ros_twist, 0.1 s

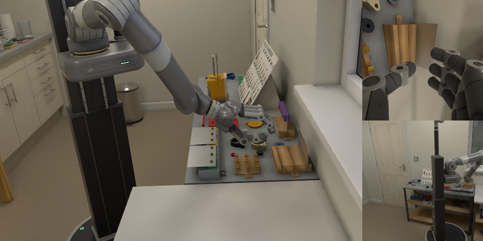R 513 438 898, 45 76 -48, 25 41 88, 23, tips 0 -24 176, 30 22 178, 0 22 178, -30 22 178. Base. Camera 1455 -266 1457, -85 36 -39, 43 90 -10

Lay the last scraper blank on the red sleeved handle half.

twist: {linear: {x: 0.105, y: 0.206, z: -0.013}, angular: {x: -0.46, y: 0.31, z: 0.09}}
gripper: {position: 0.023}
thumb: {thumb_x: 0.000, thumb_y: 0.000, thumb_z: 0.000}
index: {index_x: 0.000, index_y: 0.000, index_z: 0.000}
middle: {middle_x: 0.000, middle_y: 0.000, middle_z: 0.000}
ring: {ring_x: 0.000, ring_y: 0.000, ring_z: 0.000}
cmd_vel: {linear: {x: 0.000, y: 0.000}, angular: {z: 0.00}}
